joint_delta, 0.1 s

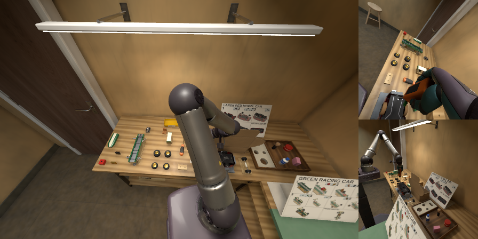R joints -20 44 -61 123 -99 -77 33, 395 -61 265, 0 0 -100, 53 85 0, 36, tips 15 20 124, 21 72 125, 4 71 125, -13 69 122, -28 88 110. Torso joints 861. Base. Camera 21 142 926, 67 -10 -73, -15 -99 0

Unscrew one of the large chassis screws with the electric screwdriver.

R501503503498500500497485t500533489i499481496m500490496r501493498l500501500 B500500500
